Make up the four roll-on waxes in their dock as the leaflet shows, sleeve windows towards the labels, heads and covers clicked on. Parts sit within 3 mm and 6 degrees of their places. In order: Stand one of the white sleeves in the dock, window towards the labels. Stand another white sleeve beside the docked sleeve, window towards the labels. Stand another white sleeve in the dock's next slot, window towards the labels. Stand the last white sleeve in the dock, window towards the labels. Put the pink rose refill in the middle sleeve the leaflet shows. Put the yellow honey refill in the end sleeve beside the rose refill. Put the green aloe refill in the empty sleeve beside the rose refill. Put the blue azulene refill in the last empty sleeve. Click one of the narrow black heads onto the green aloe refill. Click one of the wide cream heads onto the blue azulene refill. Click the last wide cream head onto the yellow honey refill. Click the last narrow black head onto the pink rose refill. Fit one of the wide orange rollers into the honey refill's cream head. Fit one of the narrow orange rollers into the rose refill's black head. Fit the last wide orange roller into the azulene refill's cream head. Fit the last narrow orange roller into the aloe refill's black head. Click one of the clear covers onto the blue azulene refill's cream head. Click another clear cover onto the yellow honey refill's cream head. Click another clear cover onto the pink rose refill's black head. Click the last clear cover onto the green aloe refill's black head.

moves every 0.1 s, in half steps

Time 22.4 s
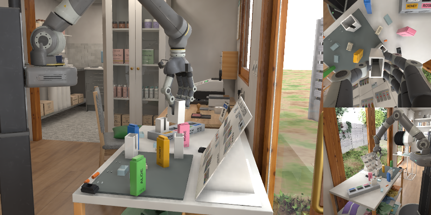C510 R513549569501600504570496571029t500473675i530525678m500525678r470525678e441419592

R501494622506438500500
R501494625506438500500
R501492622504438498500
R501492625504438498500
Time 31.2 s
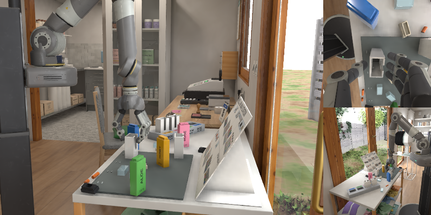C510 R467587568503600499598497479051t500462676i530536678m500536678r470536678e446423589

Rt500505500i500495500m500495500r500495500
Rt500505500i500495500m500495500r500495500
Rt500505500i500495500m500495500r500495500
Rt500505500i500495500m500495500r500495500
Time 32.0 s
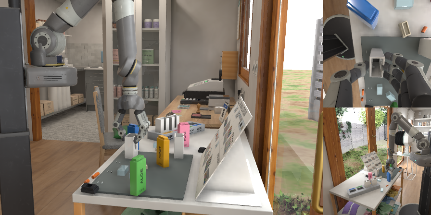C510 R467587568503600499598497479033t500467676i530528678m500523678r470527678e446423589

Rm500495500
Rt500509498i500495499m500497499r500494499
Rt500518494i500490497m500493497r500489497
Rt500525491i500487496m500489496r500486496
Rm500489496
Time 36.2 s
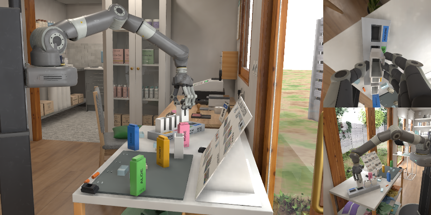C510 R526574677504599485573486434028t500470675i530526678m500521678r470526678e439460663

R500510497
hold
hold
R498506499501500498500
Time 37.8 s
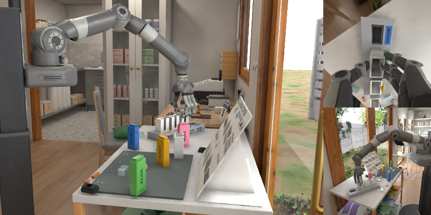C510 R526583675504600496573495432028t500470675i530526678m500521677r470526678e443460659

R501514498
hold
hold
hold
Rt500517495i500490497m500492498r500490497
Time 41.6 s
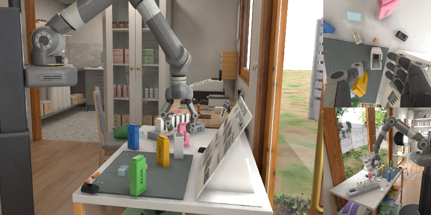C510 R516577570503600500600497494052t500461676i530536678m500536678r470536678e454432596

R500504494
hold
hold
R500520500500498500500
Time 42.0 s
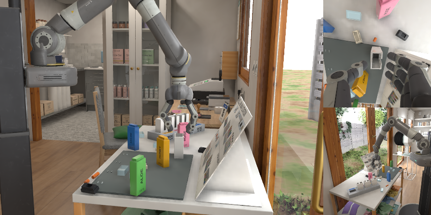C510 R516577570504600500600496494052t500461676i530536678m500536678r470536678e454433595

R500540500
R500548500
R502540501
R499524502
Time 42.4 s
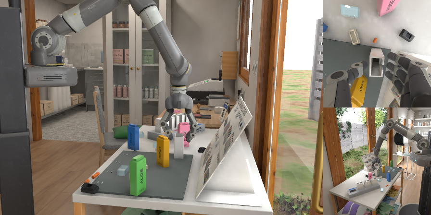C510 R516587571503600500600497495052t500461676i530536678m500536678r470536678e458439594

hold
hold
Rt500504500i500495500m500496500r500496500
R500500500m500495500r500495500
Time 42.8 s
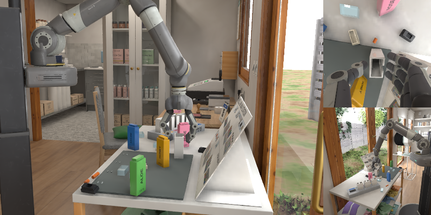C510 R516587571504600500600496495050t500462676i530534678m500535678r470535678e459439594

Rt500505500i500495500r500495500
Rt500504500i500495500m500495500r500495500
Rt500504500i500495500m500495500r500495500
Rt500504500i500495500m500495500r500495500
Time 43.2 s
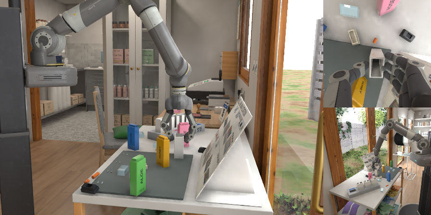C510 R516587571504600500600496495039t500467676i530528678m500529678r470528678e459439594

Rt500504500i500495500m500495500r500495500
Rt500499500i500495500m500495500r500495500
Rt500499500i500500499m500495500r500499500
Ri500500499m500495500
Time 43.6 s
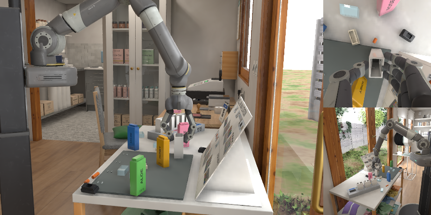C510 R516587571504600500600496495034t500466676i530526678m500524678r470526678e459439594

Rm500495500r500501500
Rt500504499i500498500m500499500r500497499
Rt500512497i500494499m500496498r500493498
R500498500m500496498
R500480500m500495498
R500460500t500513496i500493498m500494498r500492498
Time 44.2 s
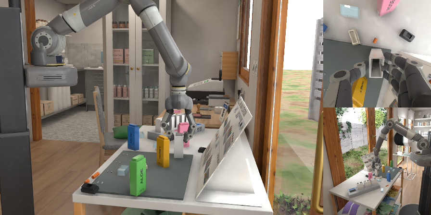C510 R516586571504600500600496495031t500468676i530525678m500522678r470525678e458438594

R500452500t500515496i500492498m500493498r500491498
R500456500t500516495r500490497
R500474500t500518494i500490497m500492497r500489497
Rt500520493i500488496m500492497r500488496
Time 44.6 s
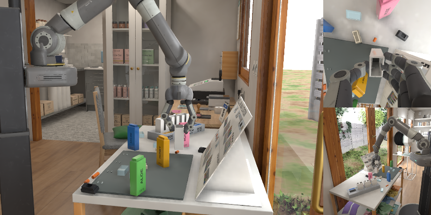C510 R516577571504600500600496495028t500469675i530525678m500520677r470525678e454433595

R500500500t500521493r500487496
Rt500522493i500486496m500492498r500486496
Rm500494499
R500496500
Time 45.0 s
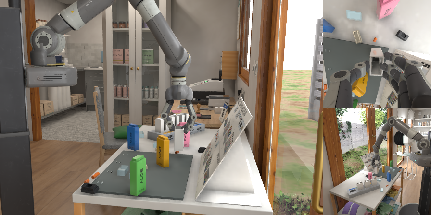C510 R516577571504600500600496495024t500470675i530526678m500517676r470526678e454433595

R502474504
R502448513500502500500t500521493i500485495m500496499r500484495
R506424539500506500500
R511414570498510499500
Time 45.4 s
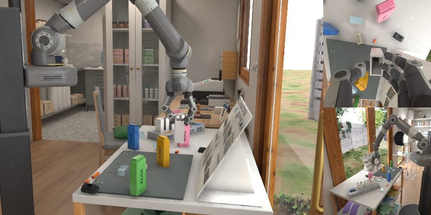C510 R517567574504600500600496493024t500470675i530526678m500517677r470526678e450427599

R518424597498514499500
R521442610500518497500
R525458619500520497500
R523470624501520498500
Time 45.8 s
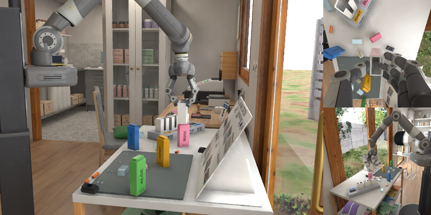C510 R521553598506600499598494480024t500470675i530526678m500517677r470526678e442421613

R523476624501520498500
R523480624500520497500
R524480626501520496500
R524480626501520496500
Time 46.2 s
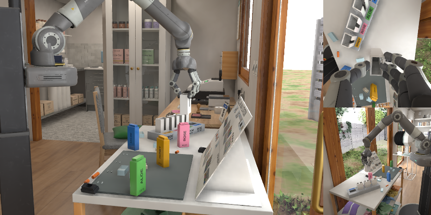C510 R526548625508600498593492465024t500470675i530526678m500517677r470526678e439424627

R524480623501520496500
R523482624501518496500
R523482624501518496500
R524486626501520496500e495546564
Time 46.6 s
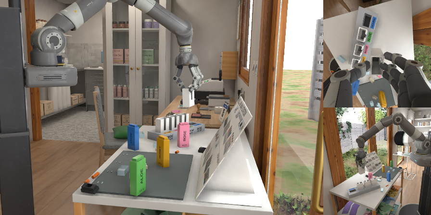C510 R531544653510599497587490451024t500470675i530526678m500517677r470526678e437431641

R524498626502520494500e501556564
R521516623504520495500
R521544610504518495500
R519572595502516494500i500484495m500497499
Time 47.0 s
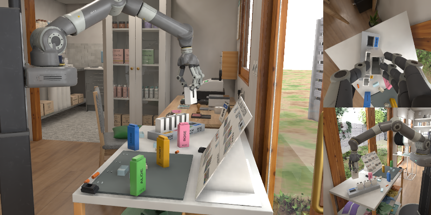C510 R536548679513599497578488438024t500470675i530526678m500517677r470526678e439445654

R512598569503514497500
R508608543503510497500
R506592518
R503564505503502497500
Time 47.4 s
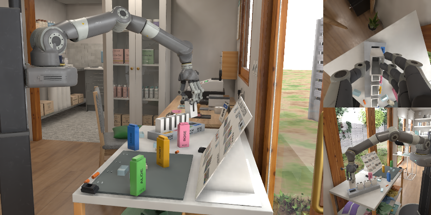C510 R538569691514599496573487432024t500470675i530526678m500517677r470526678e444463660

R501532498
hold
hold
hold
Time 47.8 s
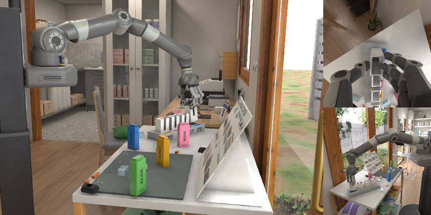C510 R538573691515599497572487432024t500470675i530526678m500517677r470526678e444465660

hold
hold
R501506498498498499500
R501514498
R498516499t500520493i500484494m500498500
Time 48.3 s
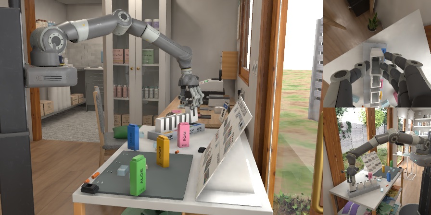C510 R539575690515599496573486433024t500470675i530526678m500517677r470526678e444466660

R496512499501500498500
R493506499
R491504498500500500500
R500506497500500506500
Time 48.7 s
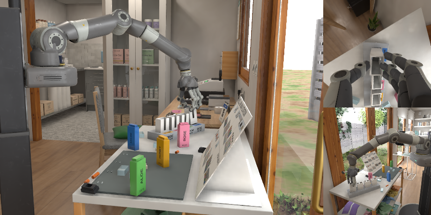C510 R537577690516599497572486432024t500470675i530526678m500517677r470526678e444466661

R510508498500500513500
R514510499500500516500
R513512498501500514500
R508516499502500510500
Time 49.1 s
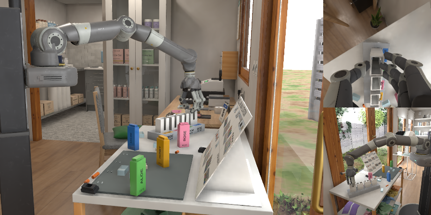C510 R540579690506600497573493432024t500470675i530526678m500517677r470526678e450475657

R506520500
R503520500
R500514500
hold
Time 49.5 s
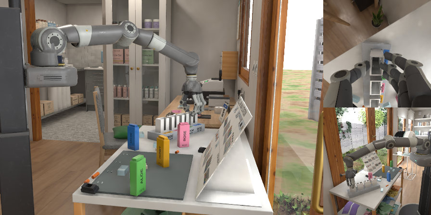C510 R540583690504600497574495432024t500470675i530526678m500517677r470526678e452480655

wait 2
R500502500t500515495i500488496m500499500r500487496
Rt500505499i500496499r500496499
Rt500499500i500501500m500501500r500501500
Rt500498500i500502500m500502500r500502500
Rt500497500i500503500m500504500r500503500
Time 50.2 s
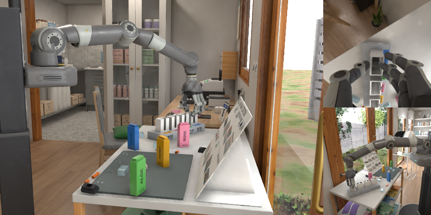C510 R540583690504600497574495432027t500468675i530528678m500518677r470528679e452480655

Rt500496500i500504500m500505501r500504500
Rt500493500i500506500m500515501r500508500
Rt500496500m500518501r500506499
Rt500499500m500520501
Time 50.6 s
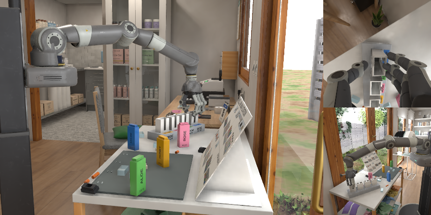C510 R540583690504600497574495432041t500463675i530535678m500526676r470535678e452480655

R501500498i500501499m500519501
Rm500519502
Rm500505501r500499500
Rm500495500
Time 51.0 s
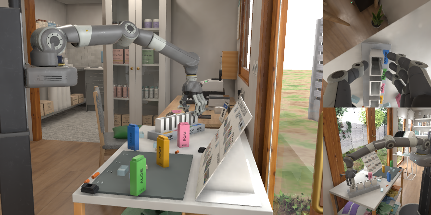C510 R541583690504600497574495432056t500463675i530535677m500543678r470535678e453480655

Rm500491500
hold
R500496500
R498478499
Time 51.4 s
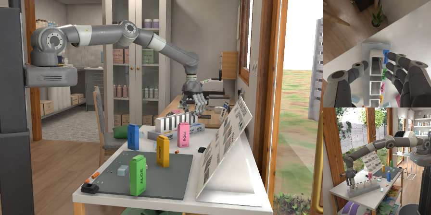C510 R540583690504600497574495432048t500463675i530535677m500535678r470535678e452480655

R498458490t500503500i500497500m500496500r500496500
R492448457500506500500
R482452419500512500500i500496500
R478464397500516500500t500504500i500499501m500498500
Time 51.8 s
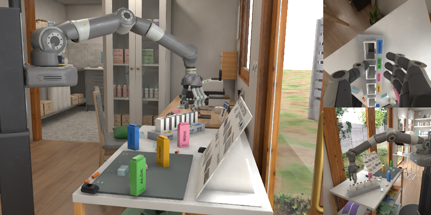C510 R538572678505600498569495428042t500466675i530532677m500531678r470531678e449465654

R474476389500520503500t500501500i500499500m500499500
R475486384500522503500t500504499i500499500m500498500r500498500
R477492383499522502500t500499500i500499500m500500501r500500501
R475494384499524502500r500501500e495458472
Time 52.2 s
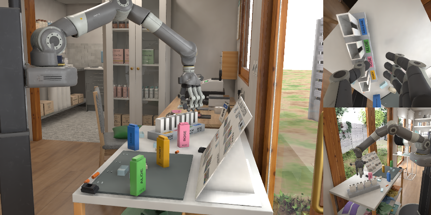C510 R532570652504600497557496418039t500468675i530531678m500531678r470530678e447449648

R475496384500524503500m500501500r500501500e498464472
R475498384500522503500t500499501e503468466
R475500384499520502500
R476504387499520502500
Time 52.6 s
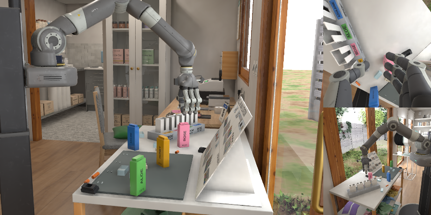C510 R527570627502600497542497409041t500467676i530531678m500531678r470531678e447441640

R478508397499516502500
R483516422499510502500
R489520451
R496514480
